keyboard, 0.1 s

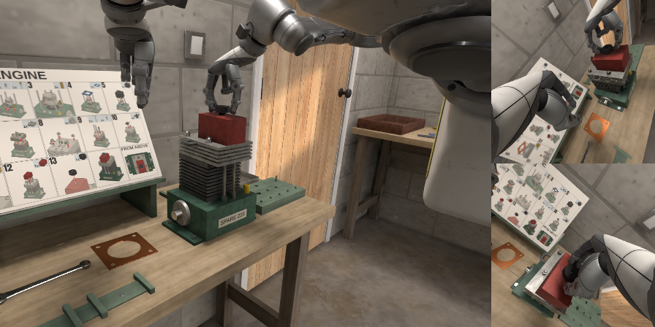R -48 101 784, 0 100 -2, -79 1 61, 41, tips 14 22 134, 25 80 135, 7 79 135, -11 44 66. L -187 71 607, 0 100 0, 20 0 -98, 11, tips 15 -31 134, 16 -69 135, 7 -47 80, -11 -44 72. Base. Camera 422, 2 29 96, 100 -6 0

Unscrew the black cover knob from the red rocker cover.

R> e7 x3 thumb 1 2 0 index 0 -3 0 middle -1 -3 0
